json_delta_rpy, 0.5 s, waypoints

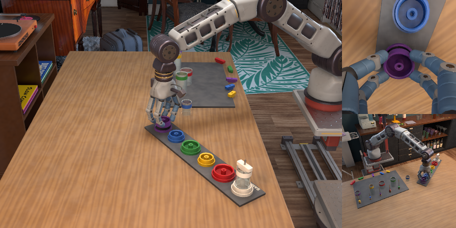R 959 291 47, 1 0 -100, 66 75 0, 31, tips 19 -23 146, 18 24 146, -18 25 146, -18 -24 146. Base. Camera 943 1577 772, -1 -88 -48, -100 0 1

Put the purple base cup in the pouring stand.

{"arm": {"position": {"x": 0.6, "y": -1.0, "z": -4.1}, "rotation": {"roll": 0.4, "pitch": -0.1, "yaw": 0.0}, "grip": 0.13, "thumb": {"thumb_x": -0.3, "thumb_y": 10.6, "thumb_z": -3.4}, "index": {"index_x": 0.0, "index_y": -14.9, "index_z": -5.3}, "middle": {"middle_x": 0.0, "middle_y": -16.7, "middle_z": -5.4}, "ring": {"ring_x": 0.0, "ring_y": 15.2, "ring_z": -5.0}}, "base": {"forward": 0.0, "left": 0.2, "turn_left": 0.0}}
